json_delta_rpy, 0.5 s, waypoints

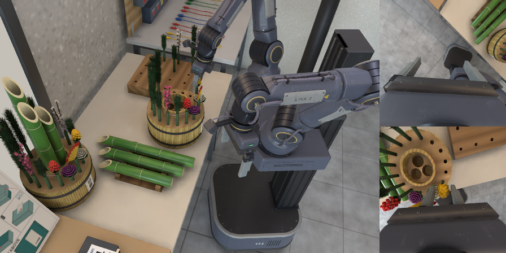R 348 -125 245, 15 -9 -98, -50 -87 0, 39. L 296 404 433, 3 1 -100, 26 -97 0, 110. Base. Camera 465 936 1142, -6 -67 -74, -100 5 3

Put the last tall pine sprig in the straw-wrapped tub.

{"right": {"position": {"x": -8.1, "y": 4.3, "z": 55.7}, "rotation": {"roll": 0.0, "pitch": -0.1, "yaw": 0.0}}, "left": {"position": {"x": 0.1, "y": 0.1, "z": 0.0}}, "base": {"forward": 0.1, "left": 0.0, "turn_left": 0.0}}
